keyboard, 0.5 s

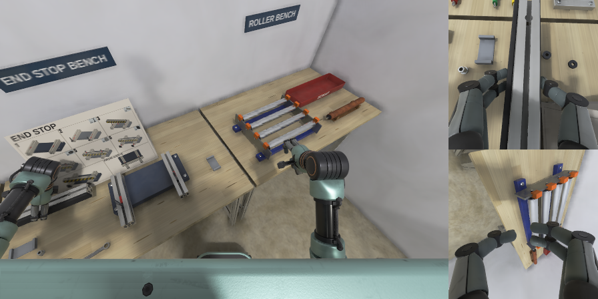R 249 535 356, 2 77 64, -31 -60 74, 20, tips 0 -19 130, 12 18 130, -12 18 131. L -698 658 193, -54 79 -29, -47 0 88, 45, tips 0 32 145, 12 -31 146, -12 -31 147. Base. Head 0 54. Camera 1572, 0 81 58, 100 0 0

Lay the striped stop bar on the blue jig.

L> d96 r61 w11 i12 q27 l6 x15
